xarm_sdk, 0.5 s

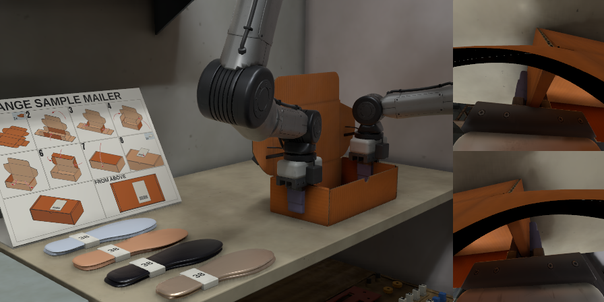R 268 -177 839, 1 0 -100, 25 -97 0, 8. L 197 94 830, 0 0 -100, 25 -97 0, 9. Base. Camera -760 857 1193, 84 -51 -20, -52 -85 -1
right.set_servo_cartesian([268.3, -177.1, 838.8, 179.7, -0.3, 14.5])
right.set_gripper_position(75)
left.set_servo_cartesian([196.8, 93.6, 829.5, -179.8, 0.1, 14.6])
left.set_gripper_position(80)
base.move(0.0, 0.0, 0.0)

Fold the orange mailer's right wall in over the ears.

right.set_servo_cartesian([267.5, -176.4, 828.5, 180.1, 0.1, 14.5])
right.set_gripper_position(78)
left.set_servo_cartesian([196.0, 93.9, 817.5, -179.8, 0.1, 14.6])
left.set_gripper_position(81)
base.move(0.0, 0.1, 0.0)
